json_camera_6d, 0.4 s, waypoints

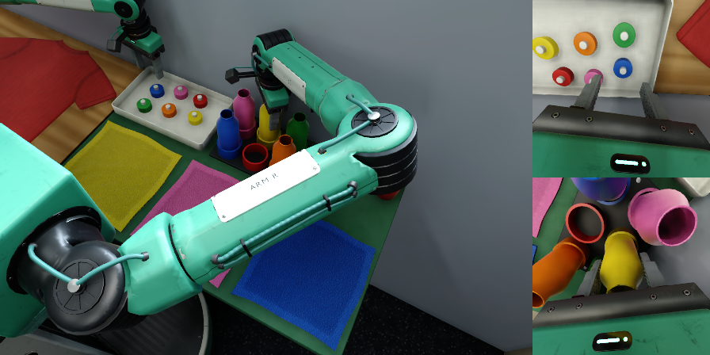R 8 -156 945, -4 52 86, -29 -82 48, 56. L -321 -300 1026, -3 52 86, -83 -50 27, 60. Base. Camera 841, 4 -51 -86
{"right": {"position": [0.008, -0.156, 0.945], "rotation": [-0.955, 0.231, -0.187, -0.294, -0.824, 0.484], "gripper": 0.056}, "left": {"position": [-0.321, -0.300, 1.026], "rotation": [-0.562, 0.699, -0.442, -0.826, -0.496, 0.267], "gripper": 0.060}, "base": [0.000, 0.000, 0.000]}

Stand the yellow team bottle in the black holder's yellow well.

{"right": {"position": [0.008, -0.151, 0.953], "rotation": [-0.955, 0.231, -0.187, -0.294, -0.825, 0.483], "gripper": 0.052}, "left": {"position": [-0.321, -0.300, 1.026], "rotation": [-0.562, 0.699, -0.442, -0.826, -0.496, 0.266], "gripper": 0.060}, "base": [0.000, 0.000, 0.001]}
